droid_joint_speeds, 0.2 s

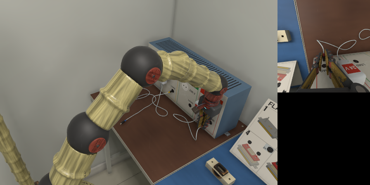R joints 7 33 5 86 10 49 -3, 727 -51 92, 14 11 -98, 17 98 13, 10. Torso joints 149. Base. Camera -22 -417 883, 53 59 -62, 75 -66 1

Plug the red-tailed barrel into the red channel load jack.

[0.00, 0.04, -0.01, -0.05, 0.00, 0.03, 0.01, 1.00, 0.000, 0.000, 0.000, 0.00]
